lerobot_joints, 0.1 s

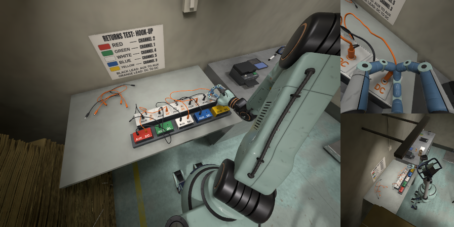R joints 49 33 133 115 75 -82, 435 -209 975, 93 23 -29, 26 -96 5, 0, tips 0 -12 133, 5 2 134, -5 2 133. Torso joints 268. Base. Camera 39 188 1503, 51 -17 -85, -31 -95 0
{"j1.pos": 48.5, "j2.pos": 32.8, "j3.pos": 132.7, "j4.pos": 114.9, "j5.pos": 74.6, "j6.pos": -81.8, "grip.pos": 0, "thumb_x.pos": 0.0, "thumb_y.pos": -12.0, "thumb_z.pos": 133.3, "index_x.pos": 5.1, "index_y.pos": 1.5, "index_z.pos": 133.6, "middle_x.pos": -5.0, "middle_y.pos": 2.5, "middle_z.pos": 133.1, "t1.pos": 268.3, "forward.pos": 0.0, "left.pos": 0.0, "turn_left.pos": 0.0}

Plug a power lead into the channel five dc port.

{"j1.pos": 48.2, "j2.pos": 33.8, "j3.pos": 132.0, "j4.pos": 115.3, "j5.pos": 74.7, "j6.pos": -82.1, "grip.pos": 0, "thumb_x.pos": 0.0, "thumb_y.pos": -1.3, "thumb_z.pos": 125.4, "index_x.pos": -11.1, "index_y.pos": -6.5, "index_z.pos": 120.3, "middle_x.pos": 10.1, "middle_y.pos": -5.6, "middle_z.pos": 120.5, "t1.pos": 268.3, "forward.pos": 0.1, "left.pos": -0.1, "turn_left.pos": 0.0}
